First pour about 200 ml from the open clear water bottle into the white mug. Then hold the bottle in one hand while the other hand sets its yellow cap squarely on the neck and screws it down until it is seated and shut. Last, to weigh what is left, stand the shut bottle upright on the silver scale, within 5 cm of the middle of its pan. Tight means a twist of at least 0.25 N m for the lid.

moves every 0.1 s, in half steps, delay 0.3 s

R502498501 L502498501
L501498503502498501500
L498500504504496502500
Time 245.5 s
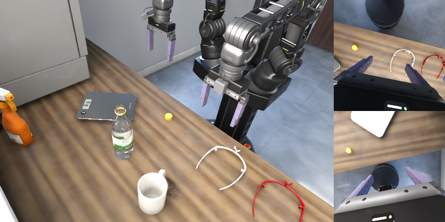C543 R496625480500600500429500570110e552541542 L546625390500600500571500429110e609550446

L498502504508490506500
L496502504512486508500
L494504504517482511500
L490506506521478512500e517512466
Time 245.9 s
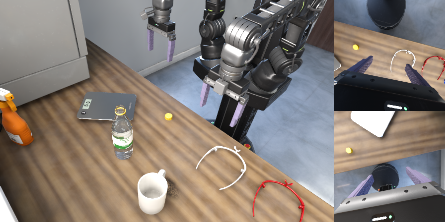C543 R496625480500600500429500571110e552541541 L546626390499600502572502431110e609550446

L490504506522474513500e533514456
L491502505522474515500e529512463
L490502506522474515500
L490502506522474513500
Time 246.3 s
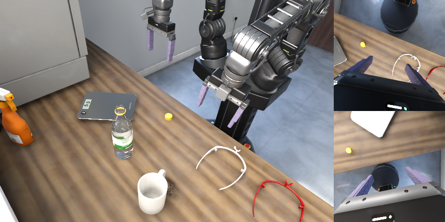C543 R496625480500600500429500570110e552541541 L544627391490598515581517444110e610552441

L488502505522476513500
R501500503 L488502505522476515500
L488502505523474516500
L489502504523474516500
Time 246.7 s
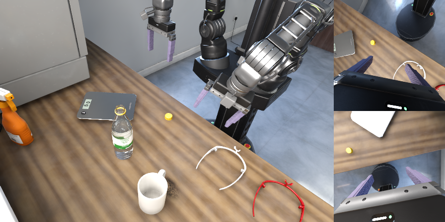C543 R496625480500600500429500570110e552541541 L542628392476593528588533466110e614554436

L489502504522476515500
L487502503522476513500
L489502504522474513500
L488502501522474515500
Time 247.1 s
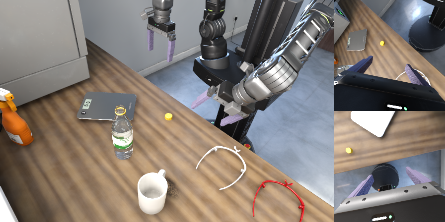C543 R496625480500600500429500570110e552541541 L539629392459583537588547490110e617555433

L489500504522474515500
L489500504522474513500
L487500500522476513500
L482500500522476513500
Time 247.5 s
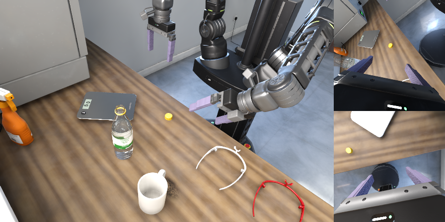C543 R496625480500600500429500570110e552541541 L536629392441570541580556519110e622556431

L477500497522474513500
L470500497522474515500
L467500495522474515500
L461500494522474515500
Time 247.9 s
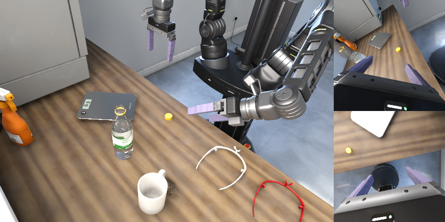C543 R496625480500600500429500570110e552541541 L531630392427556539569558544110e624556430

L459500493521474512500
L459500493521474512500
L459500493522474515500
L461502492522474515500
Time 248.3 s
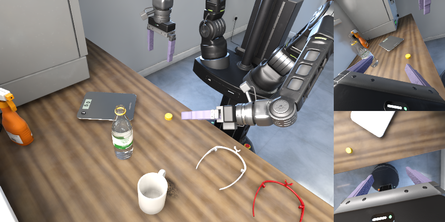C543 R496625480500600500429500570110e552541541 L523630390415542532552555565110e623558428

L460500491522476515500
L460500491522474515500
L461500492522474513500
L461500492522474513500
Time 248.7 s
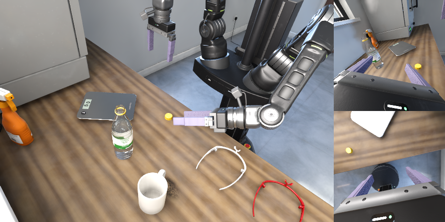C543 R496625480500600500429500570110e552541541 L515631388407530522535548581110e622560426

L461502492522474513500
L461500489520474514500
L462500490520474514500
L462500490522474515500
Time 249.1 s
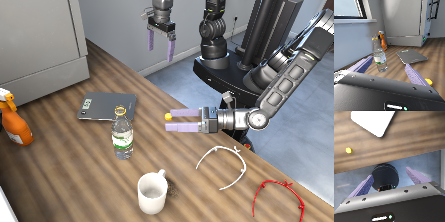C543 R496625480500600500429500570110e552541541 L506631386402517508513535593110e620562423

L461500492522474515500
L462500490522474513500
L467502490521476512500
L472502493517480511500
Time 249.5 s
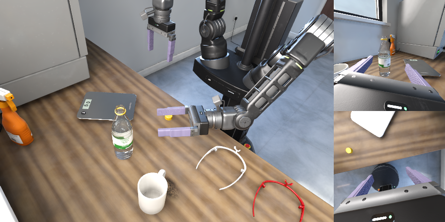C543 R496625480500600500429500570110e552541541 L497632383401507490492519598110e616566421

L478500494512484508500
L488498496508490506500
L495498497504494504500
hold
